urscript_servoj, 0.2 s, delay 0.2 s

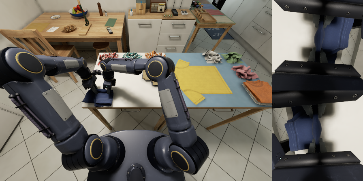R joints -31 68 20 63 -20 66 -35, 438 197 840, -18 18 -97, 98 0 -18, 12. L joints 8 32 -7 94 -9 63 -96, 441 287 841, -19 -18 -97, -98 0 20, 13. Torso joints 441. Base. Head 0 56. Camera 44 1 1442, 56 0 -83, 0 -100 0
servoj([-0.5386, 1.1829, 0.3446, 1.1050, -0.3548, 1.1569, -0.6176]) # right
rq_move(228) # right
servoj([0.1355, 0.5621, -0.1183, 1.6351, -0.1625, 1.1030, -1.6789]) # left
rq_move(225) # left
set_torso([0.441])
set_base([0.000, 0.000, 0.0000])
set_head([-0.0013, 0.9790])

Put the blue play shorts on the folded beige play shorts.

servoj([-0.5390, 1.1871, 0.3435, 1.1079, -0.3542, 1.1559, -0.6155]) # right
rq_move(243) # right
servoj([0.1337, 0.5584, -0.1214, 1.6454, -0.1696, 1.0925, -1.6755]) # left
rq_move(240) # left
set_torso([0.440])
set_base([0.000, 0.000, 0.0001])
